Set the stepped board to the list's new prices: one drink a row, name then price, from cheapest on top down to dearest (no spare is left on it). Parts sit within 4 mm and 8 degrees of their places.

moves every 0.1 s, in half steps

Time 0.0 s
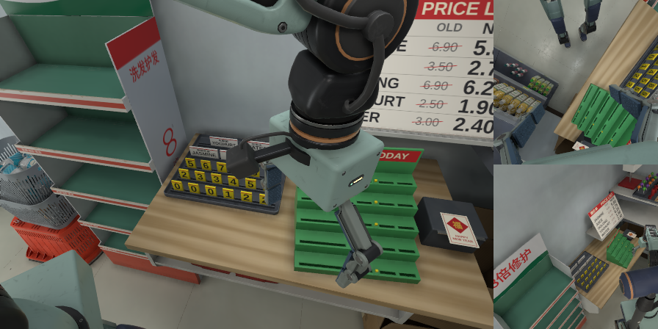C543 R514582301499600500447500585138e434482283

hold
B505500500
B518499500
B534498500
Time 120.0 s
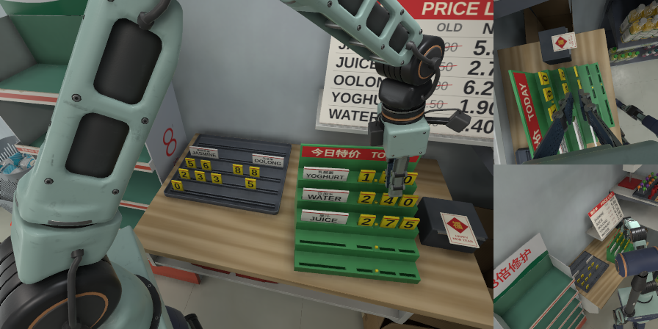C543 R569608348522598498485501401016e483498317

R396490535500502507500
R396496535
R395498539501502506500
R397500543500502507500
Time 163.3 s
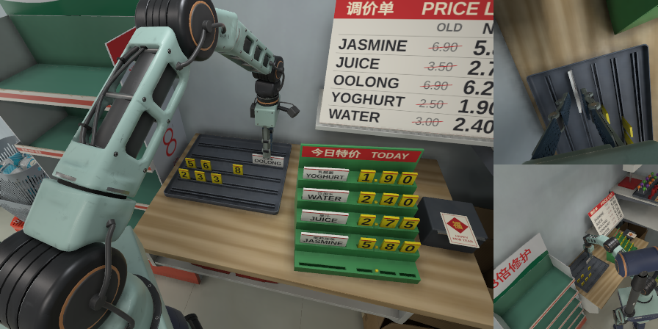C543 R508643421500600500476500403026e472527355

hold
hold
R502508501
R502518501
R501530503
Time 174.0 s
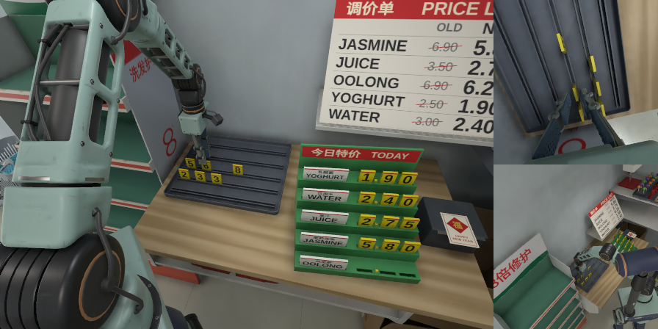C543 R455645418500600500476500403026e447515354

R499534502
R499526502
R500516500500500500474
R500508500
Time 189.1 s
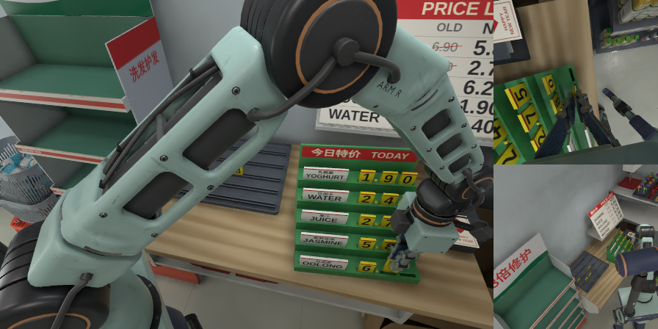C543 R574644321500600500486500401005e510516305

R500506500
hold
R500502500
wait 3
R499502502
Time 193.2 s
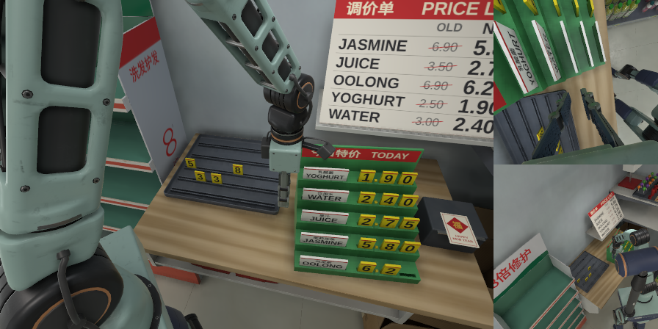C543 R511625358501600500482500402026e470491313

R409508568499502502500
R411510572e468506539
R413510573502502501500e467508540
R415512573502502501500
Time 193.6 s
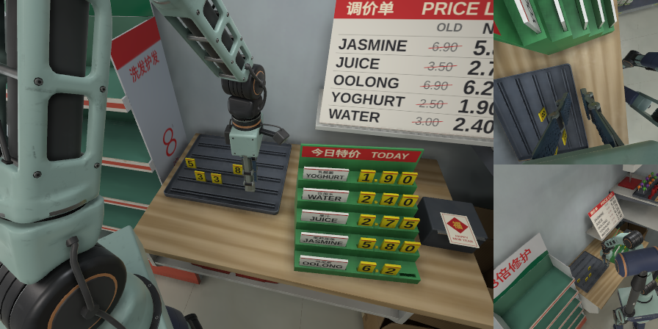C543 R492627373501600500480500402026e463492321

R417514574502502501500
R416516578502502501500
R418516577502502501500
R418518577502502501500
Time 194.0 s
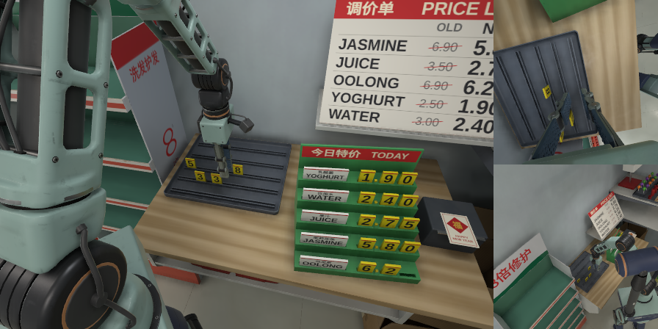C543 R474631390501600500479500402026e458496332

R419518578502502501500
R421518579502502501500
R420518576502502501500e460538550
R422520575502502501500e457540551
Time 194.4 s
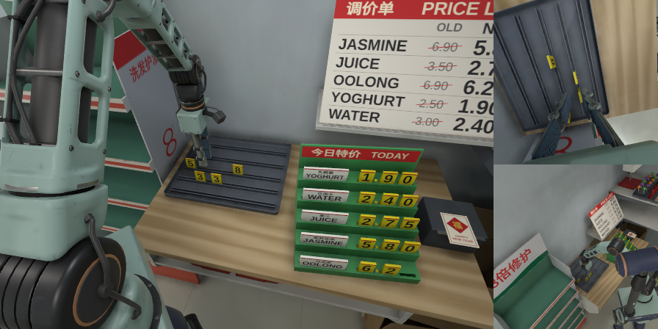C543 R456635407500600500477500403026e450504343

R427522571502502501500
R439526560502502501500
R454526546
R471520528
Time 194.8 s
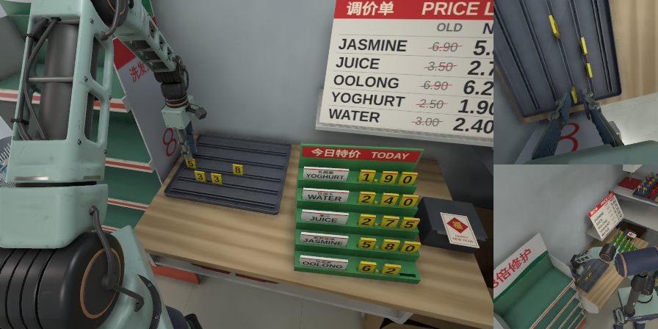C543 R443640420500600499476499403026e443514353

R486516513
R498510503
R499504502
R500504500
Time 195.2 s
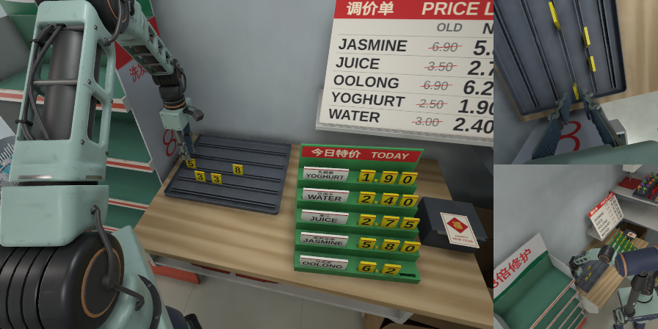C543 R441643422500600500476500403026e443516355

hold
hold
hold
R500508500
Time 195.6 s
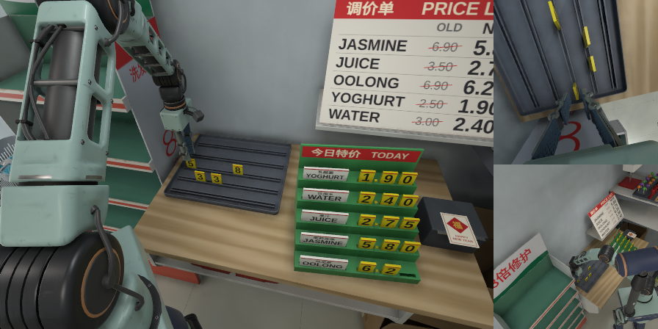C543 R441643422500600500476500403026e443516355

R500518500
R498530499
R498534499
R500528500
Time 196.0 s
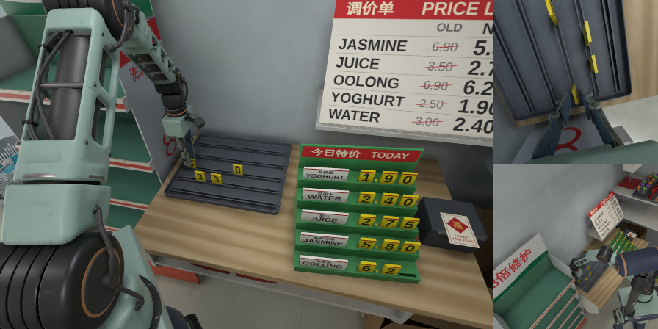C543 R441650422500600500476500403026e443519357

R501516503500500500474
R500508500
hold
R500502500
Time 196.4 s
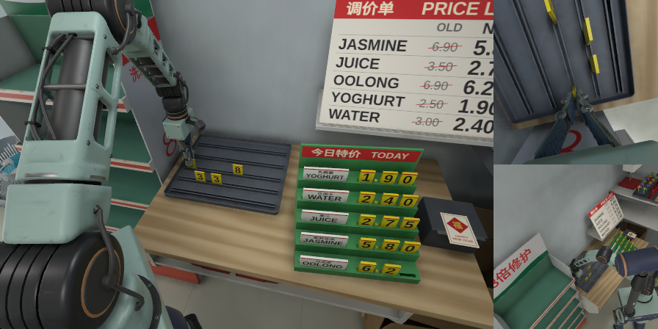C543 R441651422500600500476500403005e443520358

hold
R500500500
hold
hold
R500488500
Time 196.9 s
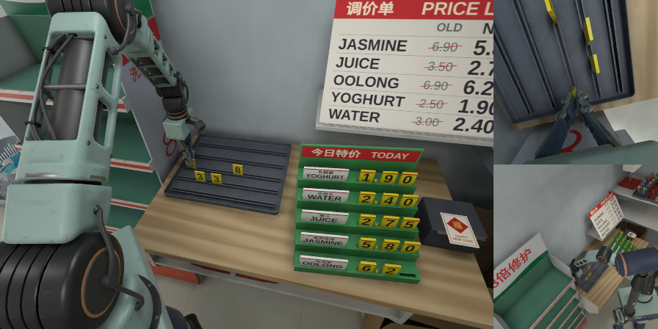C543 R441651422500600500476500403005e443521358

R501472498
R509446494
R518428488
R538422473
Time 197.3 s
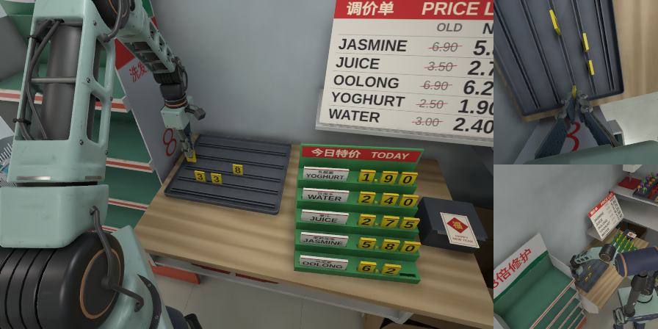C543 R444638420500600501476501403005e444514353

R557428459498498499500
R573442451e526452448
R581456447e527458451
R584464442500498500500e531462451
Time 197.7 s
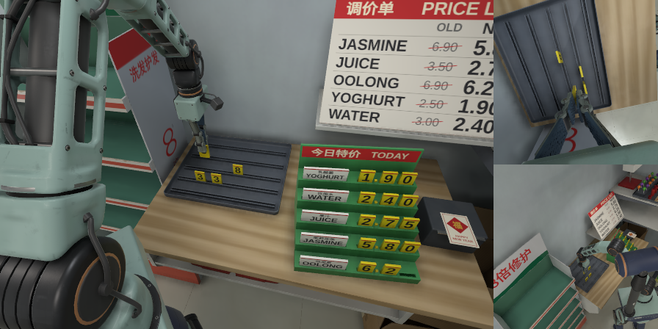C543 R460626409500600501477501403005e450503341

R585468440
R584470442497498501500
R586470443
R586470443498498499500
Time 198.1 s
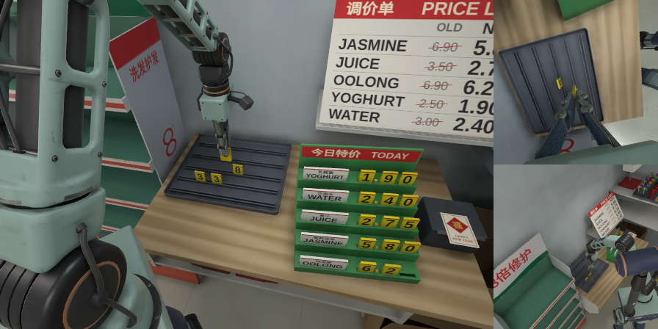C543 R478619396499600500478500402005e457496331

R585470440
R585470440498498499500
R585472440498498499500
R587476441498498499500
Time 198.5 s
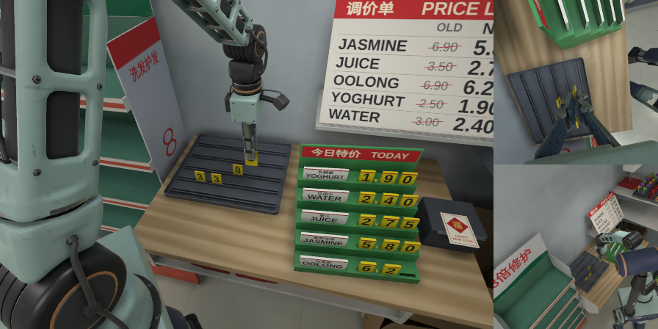C543 R497613383500600501480500402005e463491321

R585480440498498499500
R588484439
R589488438498498499500e518498481
R588492437
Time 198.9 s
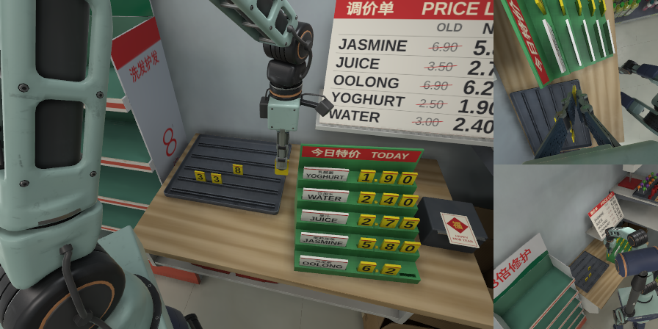C543 R516610369499600500482500402005e467490315

R587496438
R588500437501498498500
R588504437
R587508438498498499500
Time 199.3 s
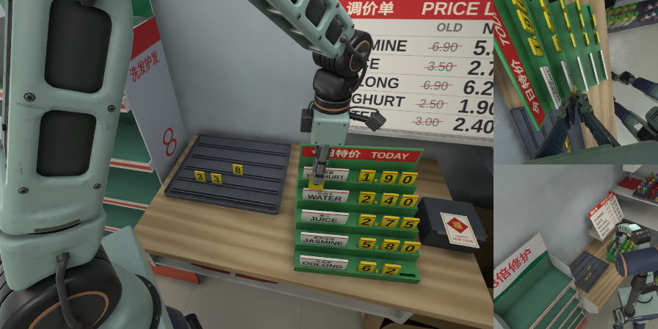C543 R535610355500600501483500402005e475492311

R588514437498498499500
R585518437
R585518437
R586520436499498497500
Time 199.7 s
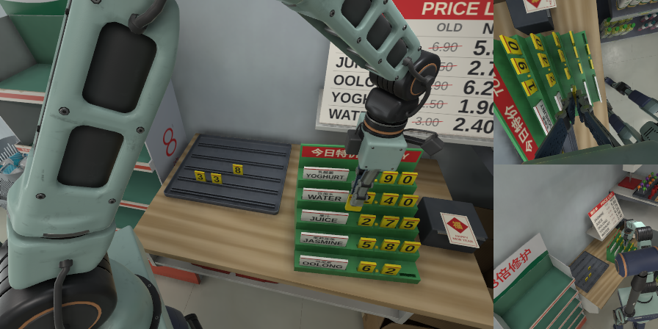C543 R552613343499600500484500401005e486497309

R586522436e549530493
R585524437
R583528440501498498500
R579542443
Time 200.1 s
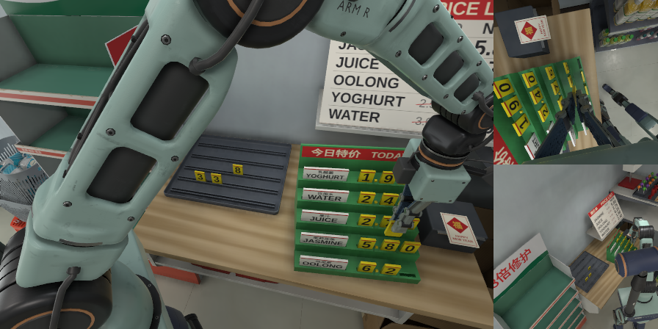C543 R573620328499600500485500401005e498504306

R571558450499498497500
R555574463
R540582474
R522578486
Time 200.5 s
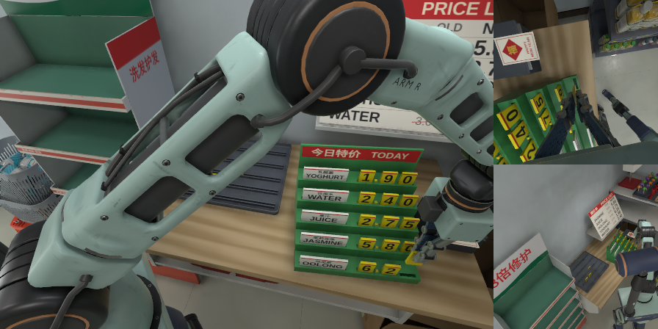C543 R584636320500600500486500401005e511517304

R511564495
R504540501
R502520501500500500500
R500510500
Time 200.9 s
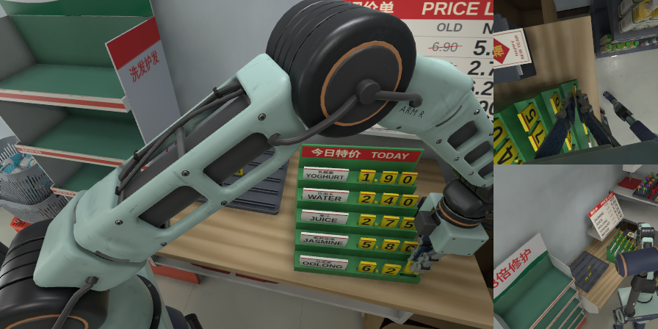C543 R584644320500600500486500401005e515522304

R500506500e500502507
R500504500
hold
hold
R499500502
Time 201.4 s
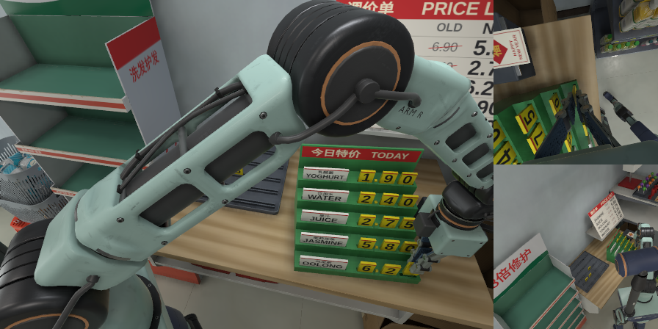C543 R584645320500600500486500401005e515523305

hold
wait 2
R500504500
R499510502
R499512502
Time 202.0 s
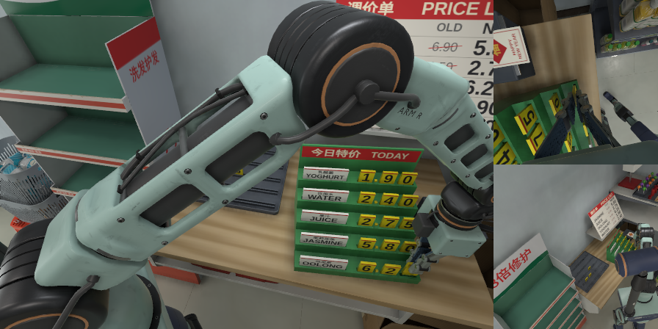C543 R584646320500600500486500401005e515523305

R500512500
R500510500
R500512500
R500512500
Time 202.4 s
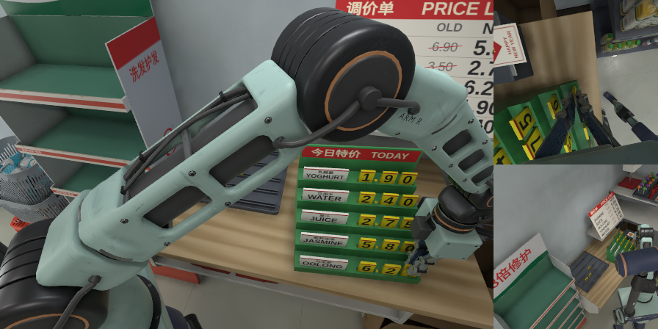C543 R584649320500600500486500401005e516525306

R500510500
R500506500
hold
hold
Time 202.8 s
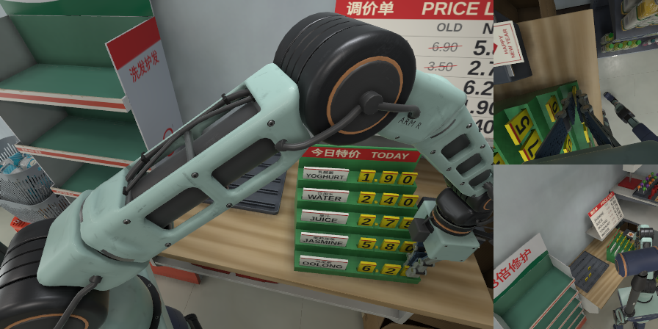C543 R584650320500600500486500401005e516526306

R500500500500500500510
R500498500500500500509
hold
hold
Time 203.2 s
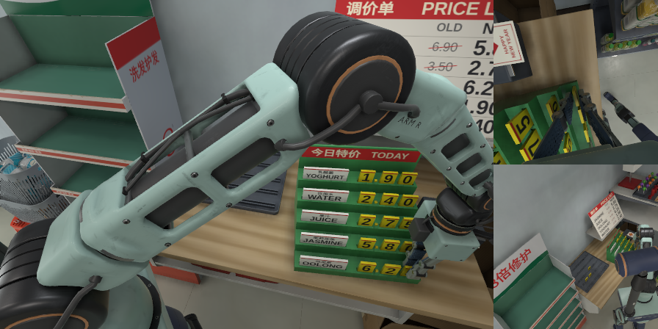C543 R584650320500600500486500401015e516525306

hold
hold
R500490500
R500476500
R498452499
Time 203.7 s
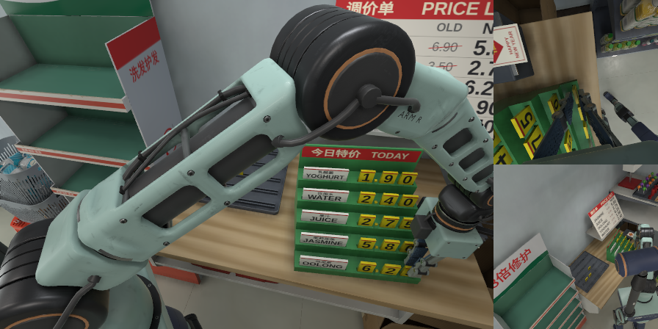C543 R584646320500600500486500401015e516524305

R495434497500500500540
R482422487500500500540
R468418480500500500540
R450424470500500500540
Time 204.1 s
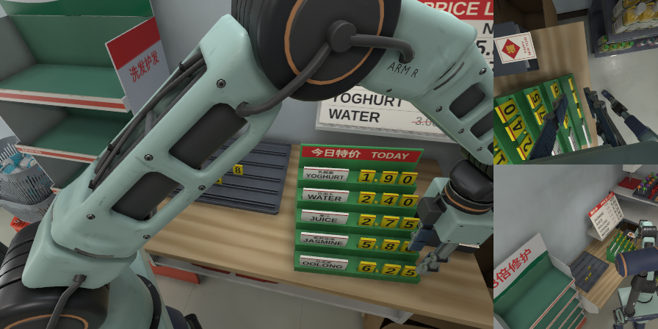C543 R580631318501600500486500401040e508512302

R439438462499500502540e440436481
R434448459499500502540e440442481
R437456461501500503540e443450480
R448464466501500503540
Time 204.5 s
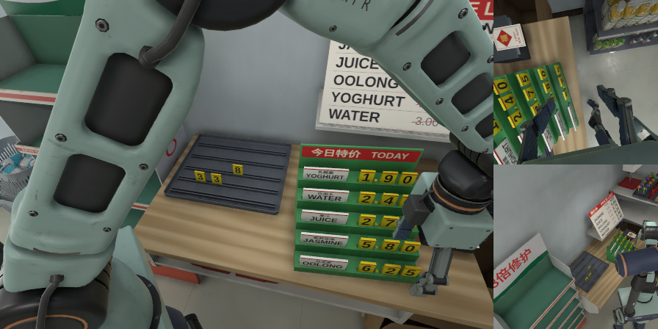C543 R565618309501600501486501401104e494499297

R459474474499500502540
R473482483499500502527
R484488489
R493496495
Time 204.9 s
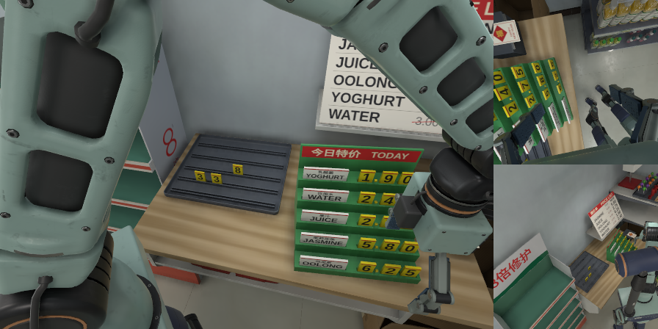C543 R560614305501600501486501401138e488494295

R498500499
hold
hold
hold
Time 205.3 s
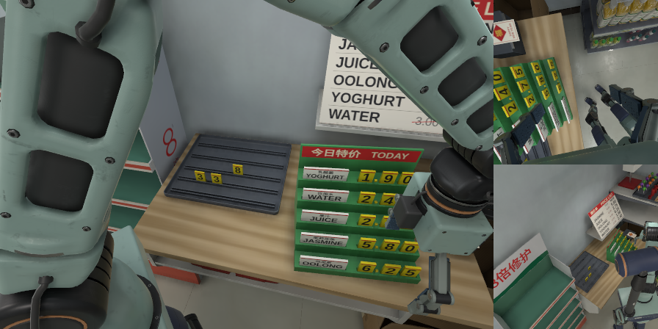C543 R560614305500600500486500401138e488494295

hold
hold
hold
hold
